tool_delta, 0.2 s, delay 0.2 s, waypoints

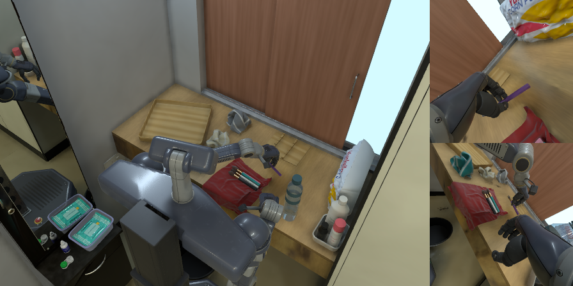R 179 1321 892, 1 100 8, 8 -9 99, 40, tips 15 19 124, 21 74 126, 4 74 125, -12 75 122, -28 77 109. L 250 1366 1186, 14 99 11, -84 17 -52, 6, tips 15 -34 125, 21 -54 126, 4 -55 126, -13 -52 121, -28 -50 109. Base. Camera 2235, -1 72 70, 100 1 0

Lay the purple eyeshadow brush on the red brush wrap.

R500500500500500500500t500500500i500500500m500501501r500500500l500500500 L485561490507499493494t501486496i499509497m500502498r500500500l500499500 B500500501
